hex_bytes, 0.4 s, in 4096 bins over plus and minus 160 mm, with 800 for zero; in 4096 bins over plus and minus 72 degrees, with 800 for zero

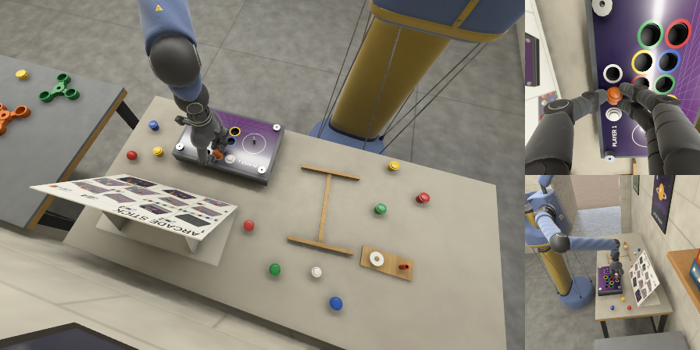R -163 682 376, 0 100 1, 38 -1 92, 17, tips 0 -20 176, 15 20 178, -15 20 177. Base. Camera 765, -1 92 40, 100 1 0

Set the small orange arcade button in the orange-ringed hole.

7FD8007E1800800800FCF800800800800800800800800800800800800
